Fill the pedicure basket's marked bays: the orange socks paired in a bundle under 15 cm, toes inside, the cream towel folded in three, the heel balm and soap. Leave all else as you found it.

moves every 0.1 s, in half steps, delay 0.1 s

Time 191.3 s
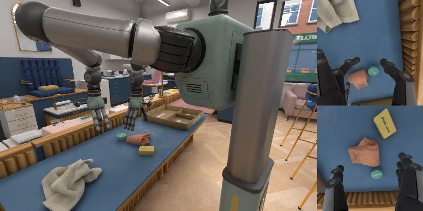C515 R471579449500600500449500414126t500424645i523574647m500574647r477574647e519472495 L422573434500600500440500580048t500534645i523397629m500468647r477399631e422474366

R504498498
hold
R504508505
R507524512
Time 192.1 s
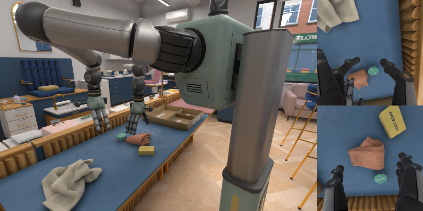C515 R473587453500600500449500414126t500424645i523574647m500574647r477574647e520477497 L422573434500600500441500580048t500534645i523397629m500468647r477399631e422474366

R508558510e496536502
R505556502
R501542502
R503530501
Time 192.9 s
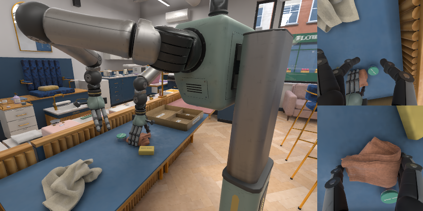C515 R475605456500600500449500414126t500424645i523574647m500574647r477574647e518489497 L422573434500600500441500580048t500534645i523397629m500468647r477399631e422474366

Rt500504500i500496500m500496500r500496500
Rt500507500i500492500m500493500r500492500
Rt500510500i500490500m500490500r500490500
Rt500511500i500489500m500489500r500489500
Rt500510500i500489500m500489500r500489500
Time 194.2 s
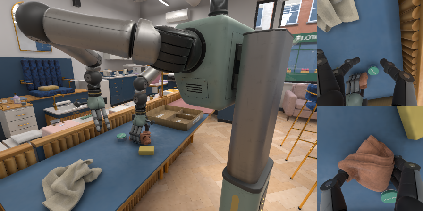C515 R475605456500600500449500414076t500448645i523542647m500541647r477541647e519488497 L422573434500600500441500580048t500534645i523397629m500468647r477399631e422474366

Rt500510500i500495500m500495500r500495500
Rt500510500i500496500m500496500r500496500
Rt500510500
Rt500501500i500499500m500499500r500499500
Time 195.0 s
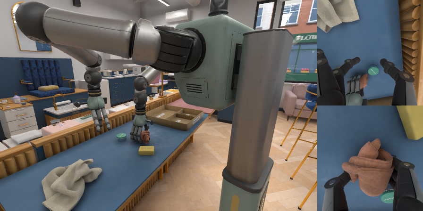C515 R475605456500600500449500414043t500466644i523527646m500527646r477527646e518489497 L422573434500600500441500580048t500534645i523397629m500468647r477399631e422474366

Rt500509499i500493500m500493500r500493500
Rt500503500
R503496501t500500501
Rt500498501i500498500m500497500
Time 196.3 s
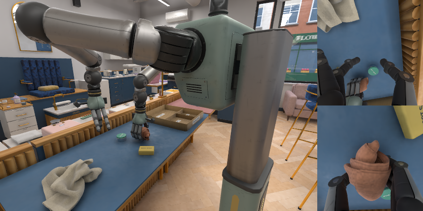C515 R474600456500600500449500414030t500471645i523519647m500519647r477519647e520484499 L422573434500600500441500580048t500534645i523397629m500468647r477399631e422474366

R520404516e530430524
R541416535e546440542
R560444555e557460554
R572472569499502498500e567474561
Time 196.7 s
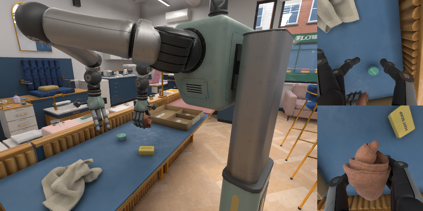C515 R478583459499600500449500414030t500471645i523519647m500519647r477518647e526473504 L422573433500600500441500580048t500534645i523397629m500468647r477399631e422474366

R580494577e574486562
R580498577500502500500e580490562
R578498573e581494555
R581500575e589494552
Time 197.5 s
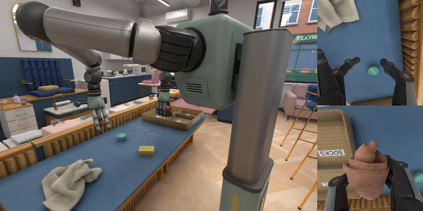C515 R513579494499600499447499415030t500471645i523519647m500519647r477518646e569467530 L423573434500600500441500580048t500534645i523397629m500468647r477399631e422474366

R579500575501502497500e612532529
R580500577e618542522
R576500572502502499500e609534511
R570500564e596520501
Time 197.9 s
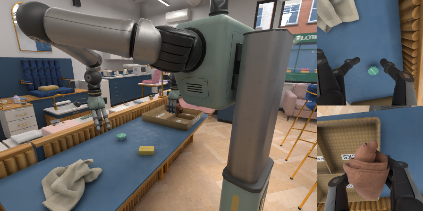C515 R530580510499600499446499416030t500471645i523519647m500519647r477518646e595474534 L423573434500600500441500580048t500534645i523397629m500468647r477399631e422474366

R560498555e574514495
R546498542e552510494
R526498526500502500500e528502495
Re506500498
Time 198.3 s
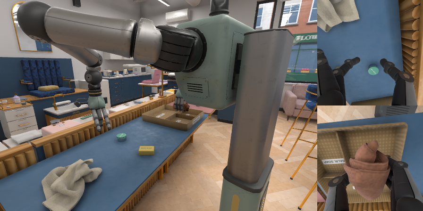C515 R541580520499600500446499416030t500471645i523519647m500519647r477518646e607476533 L423573434499600500441500580048t500534645i523397629m500468647r477399631e422474366

hold
hold
R501498497
hold
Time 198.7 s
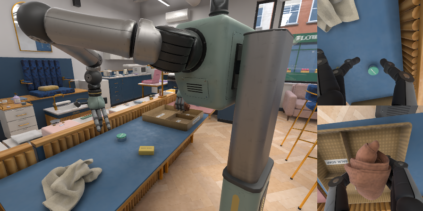C515 R542580522499600500445499416030t500471645i523519647m500519647r477518646e608476532 L423573434500600500441500580048t500534645i523397629m500468647r477399631e422474366

R501502497
R501514497
R502530499e489524505
R502544499e490538506
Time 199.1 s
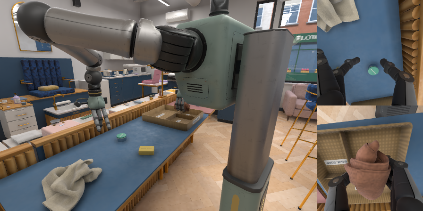C515 R542582522499600500445499416030t500471645i523519647m500519647r477518646e608479533 L423573434499600500441500580048t500534645i523397629m500468647r477399631e422474366

R502554499
R502558499
R501556497e489544505
R501550497
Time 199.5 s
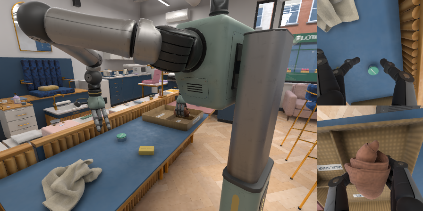C515 R542592522500600499445499416030t500471645i523519647m500519647r477518646e606484534 L423573434499600500441500580048t500534645i523397629m500468647r477399631e422474366

R502542499
R501532497
R501520497
R502508499
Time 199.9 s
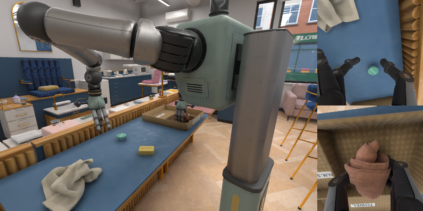C515 R542603522500600499445499416030t500471645i523519647m500519647r477518646e604491535 L423573434499600500441500580048t500534645i523397629m500468647r477399631e422474366

hold
hold
R501498497
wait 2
R498498496
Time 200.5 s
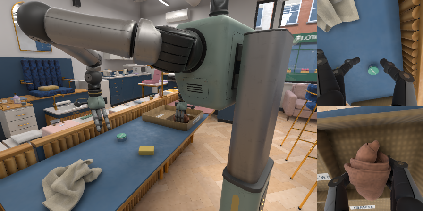C515 R542603522499600500445499416030t500471645i523519647m500519647r477518646e604492535 L423573434500600500441500580048t500534645i523397629m500468647r477399631e422474366

hold
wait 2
Rt500499500i500501500r500501500
Rt500493501i500509501m500509501r500510501
Rt500482501i500523501m500524501r500524501
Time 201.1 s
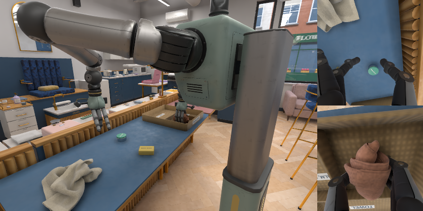C515 R542603521499600499445499416033t500470645i523520647m500520647r477520647e604492535 L423573434500600500441500580048t500534645i523397629m500468647r477399631e422474366

Rt500476500i500526501m500531500r500528501
Ri500524500m500528498r500525499
Rt500487499i500524498m500519498r500516499
Ri500520497m500508499
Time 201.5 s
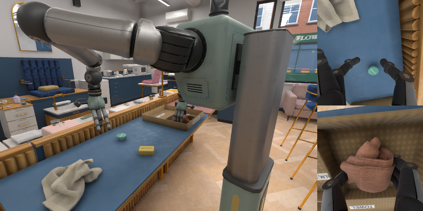C515 R542603521499600499445499416081t500450645i523545648m500549647r477547648e604492535 L423573434500600500441500580048t500534645i523397629m500468647r477399631e422474366

Ri500508499m500502500
Ri500499500
hold
R501496497i500496500
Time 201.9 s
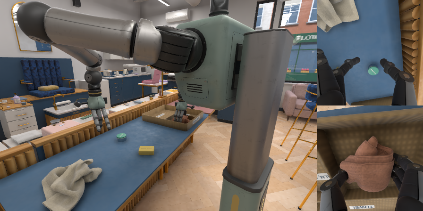C515 R542603521499600499445499416090t500446645i523556647m500554646r477552647e604492535 L423573434500600500441500580048t500534645i523397629m500468647r477399631e422474366

R501482497
R502464499
R502440499
R501422497
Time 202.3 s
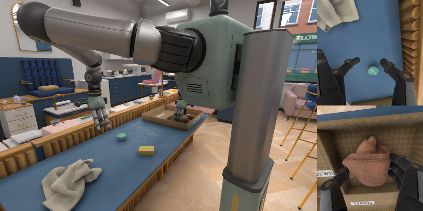C515 R542598521499600499445499416090t500446645i523553646m500553647r477552647e605490534 L423573434500600500441500580048t500534645i523397629m500468647r477399631e422474366

R501412497e513460495
R504420498e508462494
R501452497
hold
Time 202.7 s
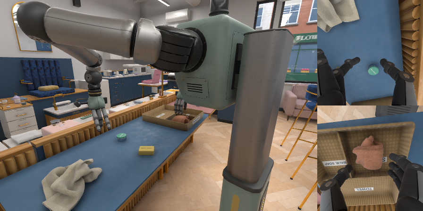C515 R542581521499600500445499416090t500446645i523553646m500553647r477552647e609483533 L423573434500600500441500580048t500534645i523397629m500468647r477399631e422474366

R502500499
hold
hold
hold
Rt500498500i500504500m500501500r500504500
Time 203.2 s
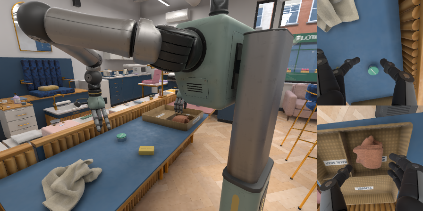C515 R542581521499600500445499416090t500446645i523553646m500553647r477552647e610482533 L423573434500600500441500580048t500534645i523397629m500468647r477399631e422474366

Rt500492501i500517499m500507501r500513499
Rt500485501i500530494m500514501r500533493
Rt500482500i500539487m500518500r500544484
Rt500487500i500533485m500514499r500532487
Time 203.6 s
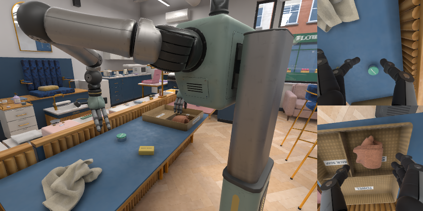C515 R542581521499600500445499416109t500436646i523574644m500563648r477573645e610482533 L423573434500600500441500580048t500534645i523397629m500468647r477399631e422474366

Ri500522487r500518489
Rt500495499i500511492r500508494
Rr500506495
Rt500499499m500499500
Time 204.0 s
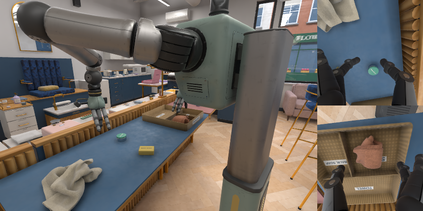C515 R542581521499600500445499416126t500425645i523602629m500574646r477600631e610482533 L423573434500600500441500580048t500534645i523397629m500468647r477399631e422474366

R482490494500494500500t500504500m500495500 Lt500499500m500501500
R455480486500486500500t500508500m500492500 L503500501t500495500i500502501m500508499r500500499
R425468477502478499500t500510500m500490500 L503504503t500499500i500501500m500502500r500499498
R404462468502472499500t500511500m500490500 L502506504t500496499i500501500m500506499r500499499
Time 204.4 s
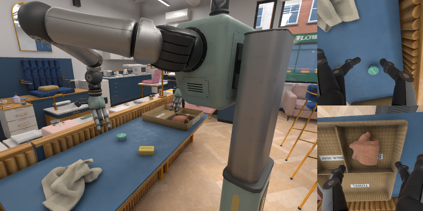C515 R533577519500600500453500412116t500432645i523603629m500566647r477602629e600479534 L423573434499600500441500580042t500532645i523399630m500472646r477401632e422474367

R391466457500466500500t500509500m500490500e379468496 L503504503t500500501i500498499m500498500r500496496
R391478446500462500500t500507500m500489500 L505504502t500500501i500499500r500496496
R396490437500460500500t500506500m500489500 L506504504t500501501i500499500
R400500431501458502500t500506499m500488500 L506504504
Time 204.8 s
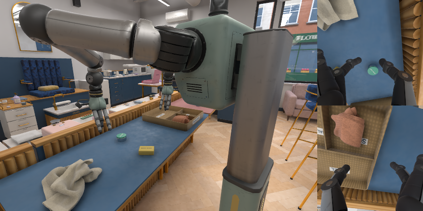C515 R509573509500600500479500402095t500441646i523603629m500553647r477602629e574474532 L424575436500600500441500580043t500532645i523397629m500471646r477401633e422474368

R402506431501456502500t500507499m500488500e383498464 L506504504
R403510430500458500500t500507499m500488500e383498453 L506504504
R403512428500456500500t500508500m500488500e386504446 L507504506r500496496
R403512428501456502500t500508500m500488500e395508440 L507504506
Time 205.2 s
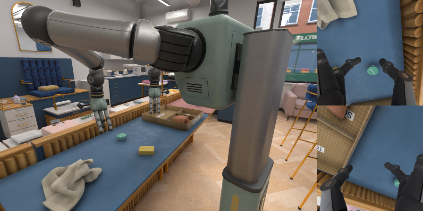C515 R488575494501600500512500401074t500448645i523603629m500540647r477602629e548474523 L424576437499600500440500580043t500532645i523397629m500470646r477402633e422475370

R403510428499458503500t500509500m500494500e400508431 L507502506
R405510429501458502500t500509500m500495500 L507502506
R409510434501460502500t500509500m500496500 L507504506r500496496
R415510436501462502500t500509500 L506504504
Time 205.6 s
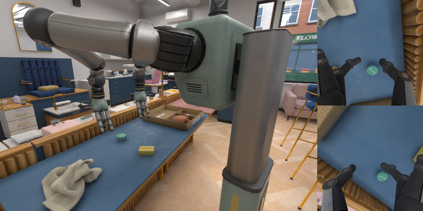C515 R469577480500600500539500408059t500456645i523603629m500533647r477602629e532475511 L425577438499600500441500580043t500532645i523397629m500470646r477402633e422475371

R430508447501468502500t500511500 L506502504
R449504461501476502500t500502500i500499501m500495499r500500501 L506500504r500494494
R471502477499484503500t500506499i500495504m500488497r500497503
R490500491t500502500i500499500m500501500r500501500 L505498502
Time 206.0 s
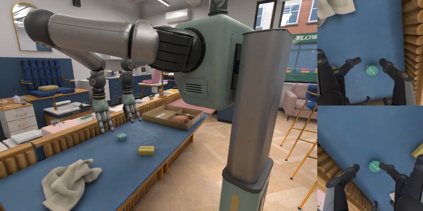C515 R454579470500600500559500419047t500464645i523603629m500528646r477603629e519477496 L425578439500600500441500580043t500532645i523397629m500470646r477402633e422476372

R502498499m500501501 Lr500496496
Rt500503500i500503498m500506501r500501499
Rt500502500i500501499
Ri500501500r500501499
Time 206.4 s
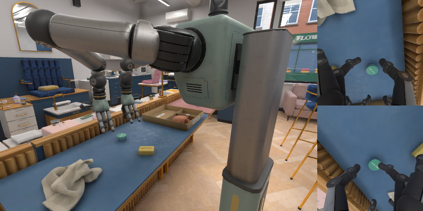C515 R453579469499600500560500420044t500467645i523603629m500528646r477601630e518478494 L426578439499600500441500580043t500532645i523397629m500470646r477401633e422476373

hold
R505498502i500502498r500503497 Lr500496496
Ri500502498
hold
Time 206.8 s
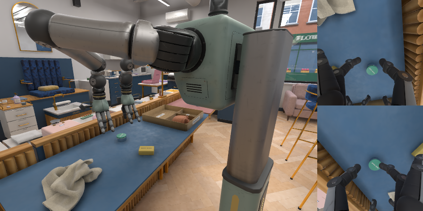C515 R453579469499600500560500420044t500468645i523602630m500529646r477601631e518478495 L425578439500600500440500580043t500532645i523397629m500470646r477402633e422476373

Ri500502498
Lr500496496
B500500501
B500502509
B500505522
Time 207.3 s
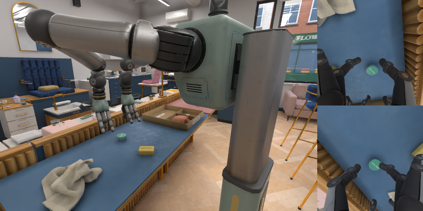C515 R453579469499600500560500420044t500468645i523601631m500529646r477601631e518478495 L425578438500600500440500580043t500532645i523397629m500470646r477402633e422476372

Lr500494494 B500508537
B500510549
B500512560
Lr500496496 B500514568
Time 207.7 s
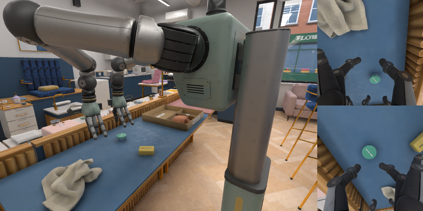C515 R442579453499600499569500428044t500468645i523601631m500529646r477601631e506478488 L419578419499600500431500572043t500532645i523397629m500470646r477401632e423476356

B500515571
R504498500 B499515572
B499515571
B500513565
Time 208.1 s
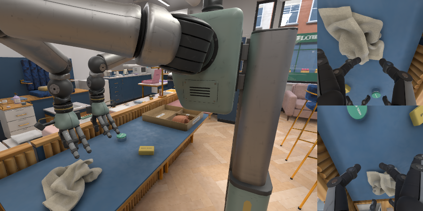C515 R428579421500600499583500444044t500468645i523601631m500529646r477601631e483478469 L412578383500600500417500556043t500532645i523397629m500470646r477402633e430476323

Lr500496496 B500511556
R504498505500500500500 B500509544
B500507532
B500504518
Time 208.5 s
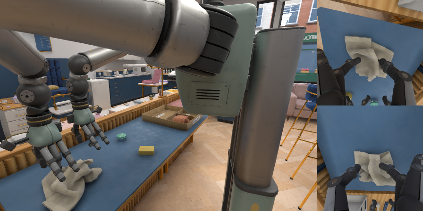C515 R423579396500600500591500458044t500468645i523601631m500529646r477601631e469478451 L413578356500600500409500542043t500532645i523397629m500470646r477402633e440476298

Lr500496496
L503498503
hold
hold
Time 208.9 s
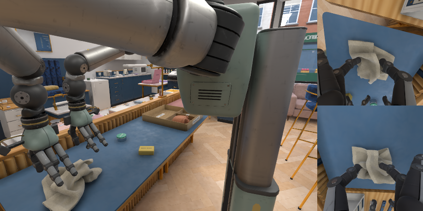C515 R422579394500600500591500460044t500468645i523601631m500529646r477601631e466478447 L413578353499600500409500541043t500532645i523397629m500470646r477402633e443476294

Lr500496496
Lr500494494
hold
hold
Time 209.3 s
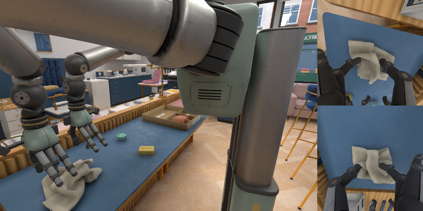C515 R422579393500600500591500460044t500468645i523601631m500529646r477601631e466478447 L413578353500600500409500541043t500532645i523397629m500470646r477402633e443476294

Lr500496496
hold
R503506501500502500500 L503506501
R501520502500508500500 L500520500
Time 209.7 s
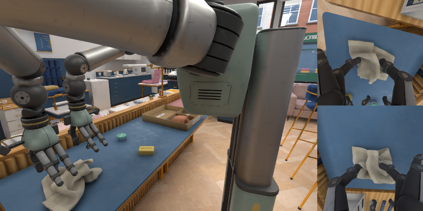C515 R422579394500600499591500459044t500468645i523601631m500529646r477601631e466478447 L413578353499600500409500541043t500532645i523397629m500470646r477401633e443476294

R497538503500512500500 L496536502
R493550505500516500500 L493550503r500496496
R496556506500516500500 L494556502
R498558505500512500500 L498558501500500500500
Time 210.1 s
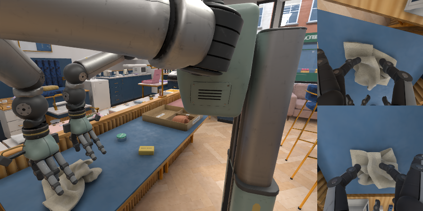C515 R421590394500600500586500450044t500468645i523601631m500530646r477601631e465486445 L411589353500600500409500541043t500532645i523397629m500470646r477402633e441482296

R499554503501508502500 L501554502
R501548502 L503548501r500496496
R503540503 L502538499
R503528503 L503528501
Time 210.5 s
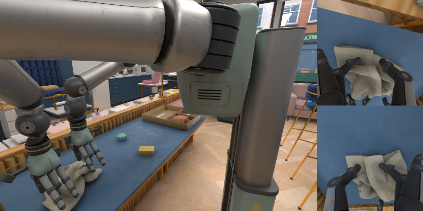C515 R421600394500600500584500446044t500468645i523601631m500529646r477601631e465492444 L411599353500600500409500541043t500532645i523397629m500470646r477402633e440487298

R503516501m500501501 L503516501
Lr500494494
hold
R503506503 Lr500496496
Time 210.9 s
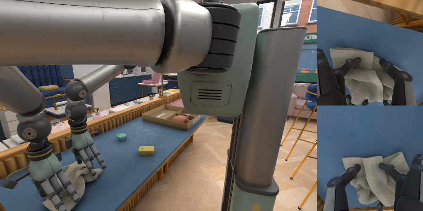C515 R421603394500600500585500447043t500468645i523601631m500529646r477601631e465495443 L411602353500600500409500541043t500532645i523397629m500470646r477401632e439490299

Lr500496496
Rt500503500i500502498m500498501r500502498 L503498501t500496500m500503501
R505504502t500505500m500496501 L504498500t500494500m500504501r500496496
L506498500m500504500
R505504502t500505500i500502498m500496501 Lt500494500m500505500
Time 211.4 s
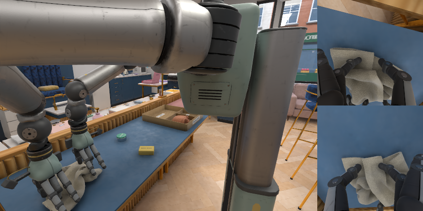C515 R421603394500600499585499447039t500470645i523601631m500527646r477600631e465495443 L411602353500600500409500541038t500528645i523397629m500472647r477402633e439490299

R505504502t500505500m500496501 L504498500t500494500m500506500
R505504502t500505500 L504498500t500494500
R504504500t500505500m500496501 L506498500t500494500m500505500
R504504500t500505500 Lt500494500m500506500
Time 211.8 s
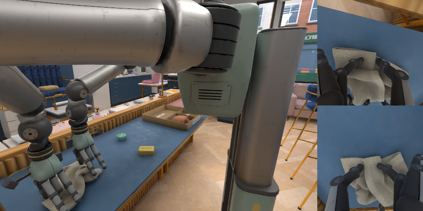C515 R422603394500600500585500447031t500476645i523600632m500524646r477600632e465495443 L412602353500600500409500541026t500522645i523397629m500478647r477402633e440490298

Rt500505500m500496501 L504498500t500494500m500506500
R505504502t500505500m500496500 L504500500t500494500m500506500
R505504502t500505500 L504500500t500494500m500506500
R504504500t500505500m500496500 L506498500t500494500m500506500
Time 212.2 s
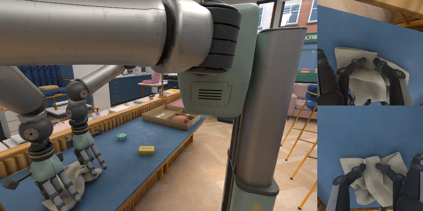C515 R422603393500600500585500447022t500481645i523600632m500520646r477600632e465495443 L413602352500600500409500541014t500516645i523397629m500484647r477402633e440490298

R504504500t500505500m500497501 L506498500t500494500m500506500
R506504500t500505500m500497501 L506498500t500494499m500506499
Rt500505500m500497501 Lt500494499m500506499
R506504500t500505500m500496501 L504498498t500494499m500506499
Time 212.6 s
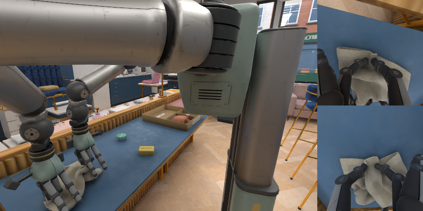C515 R423603393500600500585500447015t500485645i523600632m500518646r477600632e465495443 L414602352500600500409500541002t500509645i523397629m500490647r477402633e440490297

Rt500506500 L504500498t500495500m500506500e498492505
R504504500t500506500m500496501 L506500500t500494500e498494505
R505504502t500506500m500496501 Lt500496498m500507497r500496496e499502503
R505504502t500506499m500499500 L506500500t500488495i500503502m500517492r500498498
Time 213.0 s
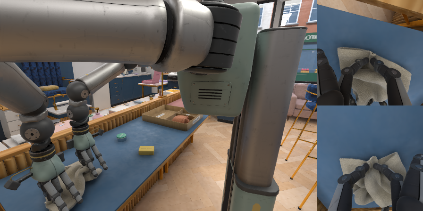C515 R423603393500600500585500447007t500490646i523600632m500515646r477600632e465495443 L414602352499600500409500541001t500509647i523397629m500490648r477402633e440488297

R504504500t500507499m500501500 L506500498t500483491i500506505m500525486r500501501
R504504500t500507499 Lt500482491i500508507m500527486r500504503
R506498500t500504498m500496499 L504494500i500507505r500505504
R507488501t500509495i500500499m500487496r500500499 L504484498i500505504r500506504
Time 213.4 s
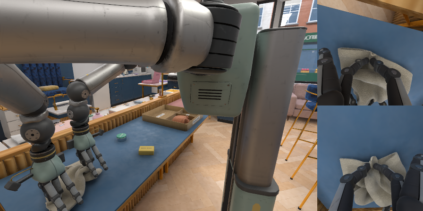C515 R423603393500600500584500447004t500493646i523600632m500515646r477600632e465495443 L415602351500600500409500541000t500508646i523405636m500491648r477405636e440489296

R505472502t500514492i500497503m500478491r500497503 L502468499r500506504
R506452504t500515492i500494505m500477490r500494505 L502450499i500505503
R505438507i500494505r500494505 L501438497i500503502r500505503
R505438507i500494504r500494504 L501438497i500503502r500505503
